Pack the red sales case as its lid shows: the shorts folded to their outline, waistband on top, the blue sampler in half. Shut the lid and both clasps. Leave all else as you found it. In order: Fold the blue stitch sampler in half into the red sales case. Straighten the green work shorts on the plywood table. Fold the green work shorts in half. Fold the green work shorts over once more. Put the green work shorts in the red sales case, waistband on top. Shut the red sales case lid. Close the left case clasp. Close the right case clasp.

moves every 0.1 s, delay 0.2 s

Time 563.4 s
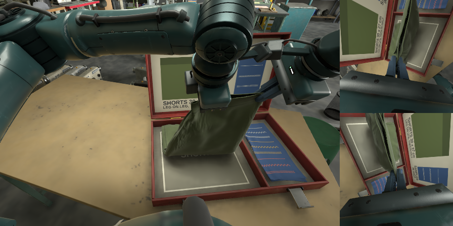C541 R560557332482587546492452588005e630522263 L525557329510587548508547412006e447519321 E508542

R501517484495500500500 L501516484495500499500
R502517485496500499500 L502516484496500500500
R502516486496500499500 L502515485496500500500
R501514487496500500500 L501514487496500500500
R501512489497500500500 L500512490496500500500
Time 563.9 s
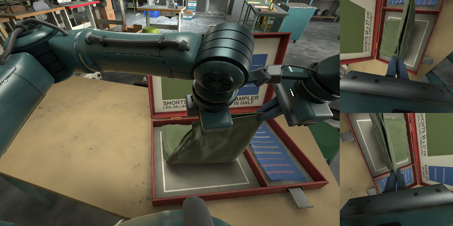C541 R561566323483591539492460591005e632526259 L525566320510590541508541409006e449524322 E508542

R501510491497500500500 L501511491496500500500
R501508493 L501509492
R501507494498500499500 L500506494498500499500
R500504496 L500504496
R500502498499500500500 L500502498499500500500
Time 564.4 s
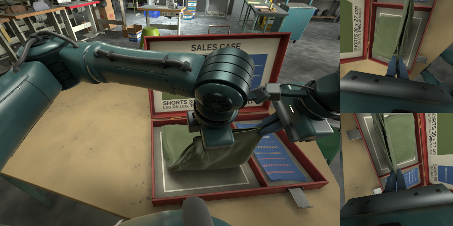C541 R561572318483593534492465593005e633528257 L526572315510593536508535407006e451528323 E508542

R500501499 L500501499
hold
hold
L500500500
hold
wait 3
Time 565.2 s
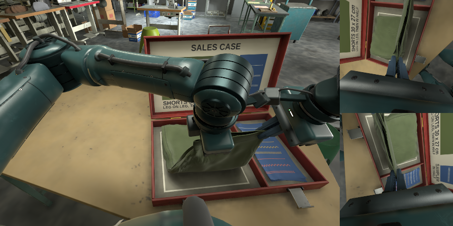C541 R561574317484593533492466594005e633528257 L526574314511593535508534406006e451529323 E508542

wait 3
R500500498499499500500 L500500498499500500500
R501501496498499500500 L500500496498500500500
R501501493497500500500e500496498 L501501492497500500500
R501501490495500499500 L501502490496499500500
R501502488495499499500 L501502487495499499500
R501503488494499500500 L501502486494499499500
R501502487494499500500 L501502486494499499500
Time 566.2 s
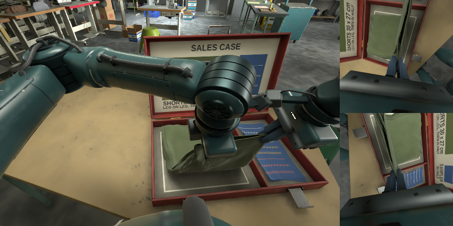C541 R562574313484595528491471595005e633527256 L526575310511595531509530405006e452530323 E508542

R501502487494499499500 L502502486494499500500
R501502487494499499500 L502502486494500500500
R501502487494500499500 L502502486494500499500
R501502487494500500500 L501502486494499499500
R501502487494499500500 L501502486494499499500
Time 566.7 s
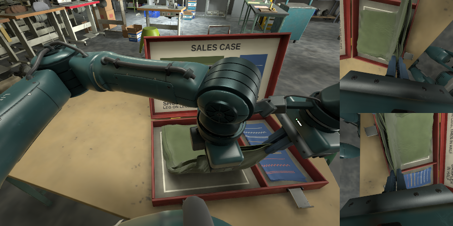C541 R562576306484597517489481598005e633528255 L527576303512597521510520402006e454532323 E508542

R501502487494499499500 L502502486494499499500
R501502487495499499500 L502502486494499500500
R501502487495499499500 L501502487494500500500
R501502489495499500500 L501501488495500499500
R501502492496500500500 L501501491496499499500
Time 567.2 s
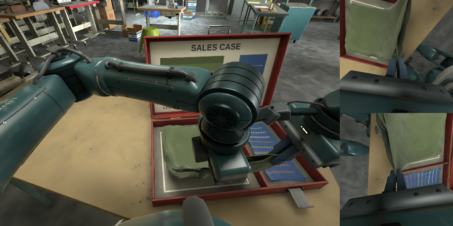C541 R563577299485599508488491599005e634528254 L528577295512599511512509401006e455535323 E508542

R501501495 L500501495
R500500498499500500500 L500500498499500500500
hold
R500500500 L500500500
hold
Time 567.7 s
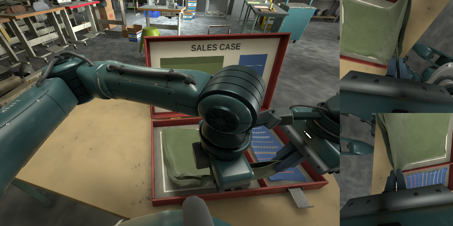C541 R563577297485599503487495599005e634528254 L528577292513599506513505401006e456537323 E508542

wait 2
R500500499499499500500 L500500498499499500500
R500500498499498499500 L501500495499498500500
R501500497498497499500 L502499493498497500500
R501499496498497500500 L502499492498497500500
R501499495498497500500 L502500492498497499500
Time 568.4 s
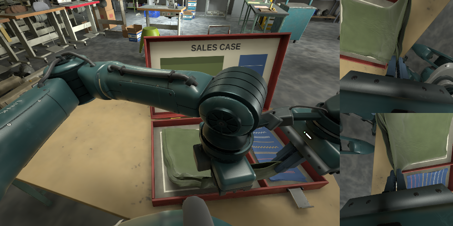C541 R563578296486599502485496599005e634528254 L529578291513599506514504401006e456537323 E508542

R501500495498497499500 L501500491498496499500
R501500496498497499500 L501499492498496500500e503496499
R500500497498497500500 L501499494498498500500
L501500497
R500500500
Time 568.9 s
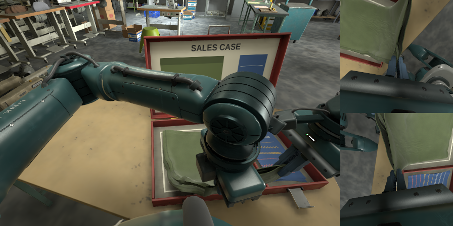C541 R564578294487599498480499598005e634528254 L529578287514599504520501402006e459537323 E508542

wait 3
L500500500499499500500
hold
hold
L500499500500500500500
hold
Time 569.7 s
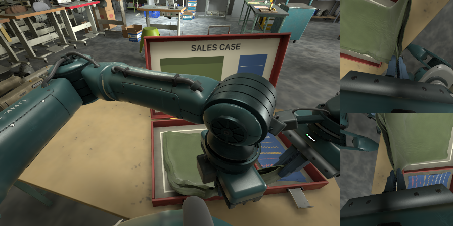C541 R564578294486599497479500598005e634529254 L530578286514599503521500402006e459537323 E508542

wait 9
L500500501
R500500502 L500500502
R500500504 L500500504
R499499505500501500500 L499499506
R499499507 L499499509500501500500
R499499509500501500500 L498499511
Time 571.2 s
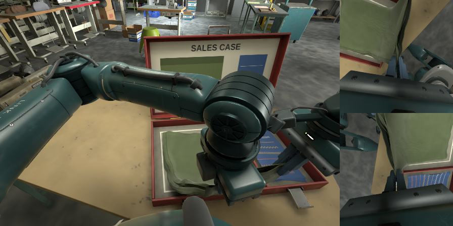C541 R564578295486599497479500598005e634529254 L530578287514599503521500402006e458537323 E508542

R499499511500501500500 L498499513500501500500
R499499513500501500500 L498499515500501500500
R499499516500502500500e495495510 L498499517500502500500
R499499517 L498499519
R498499518500502499500 L498499520499501500500
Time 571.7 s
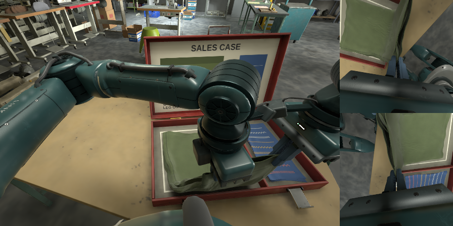C541 R563577301486599497482500598005e633528258 L529577294513599503519500402006e455537323 E508542

R498500518500502499500 L498500521500502500500
R499500519500502500500 L498500522500502499500
R499500520 L498500522
R498500520500502500500 L498500522500501500500
R498501519 L498502521500502500500
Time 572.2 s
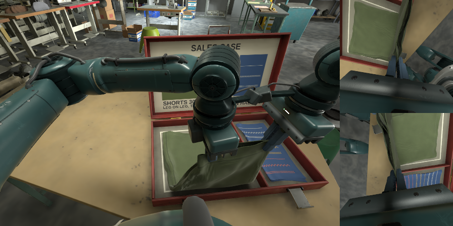C541 R563577310486599498485500599005e629526264 L528577305514599502515500401006e449538324 E508542

R499502519500502500500 L497503521499502500500
R499504519499502500500 L497504522499502500500
R498505519499502500500e491499513 L498505522499502500500
R498506519498502500500e490499514 L498507521498501500500
R499506520e490501514 L498507521498501500500
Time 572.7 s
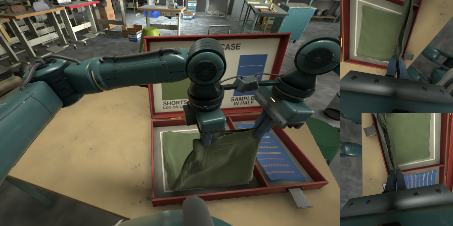C541 R562578320486599498488501599005e626527271 L526578316514599500512499401006e446539324 E508542

R499508519498501499500e490500513 L498508521498501500500
R499509518e489503514 L498509520499501500500
R498508519499501500500e490505513 L498509519499501499500
R498508518499501500500e490503512 L498508519499501499500
R499509518 L498509518
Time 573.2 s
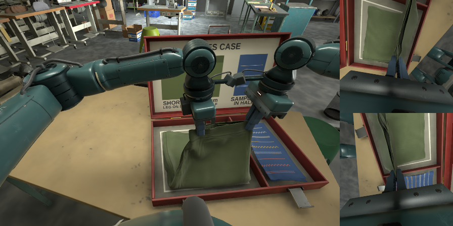C541 R561582331487599495490504599005e620527279 L525582328514599497510496401006e444542323 E508542

R499511517499500500500 L498511517499500500500
R499512517 L498512517
R499513517499500500500 L498514517499500500500
R499515517499500499500 L498515517499500500500
R499516517 L498516516499500500500
